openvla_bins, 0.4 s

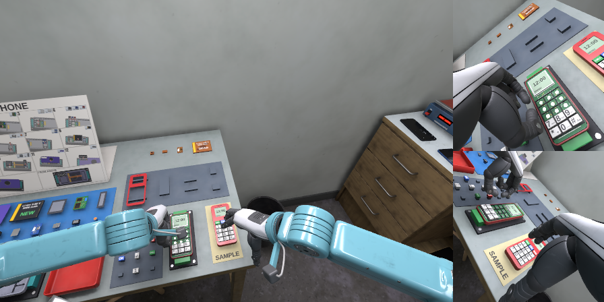R 34 225 549, -17 74 65, -63 -59 51, 96, tips 15 -12 123, 21 106 124, 4 106 125. L -156 227 595, 15 77 62, 24 58 -78, 4, tips 18 -33 107, 18 -61 108, 7 -44 73. Base. Camera 1455, 0 -71 -71

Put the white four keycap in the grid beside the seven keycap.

128 128 128 128 128 128 255 128 128 128 128 128 128 128 128 128 75 119 142 140 121 143 11 128 128 128 128 128 128 127 128 129 128 128 128
